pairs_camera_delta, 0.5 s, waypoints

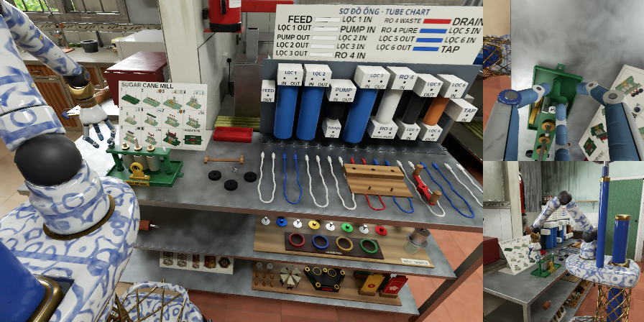R -538 -79 961, 1 80 60, 36 -56 74, 40, tips 0 -31 147, 27 15 147, -21 7 144. Base. Camera 649, 0 -80 -59

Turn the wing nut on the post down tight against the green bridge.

position x=+22 y=+11 z=-12 rotation rx=+0.0 ry=-0.1 rz=+0.0 grip=+9 thumb thumb_x=+0 thumb_y=-1 thumb_z=+0 index index_x=+0 index_y=+0 index_z=+0 middle middle_x=-9 middle_y=+15 middle_z=+4 | base forward=+0 left=+0 turn_left=+0.0
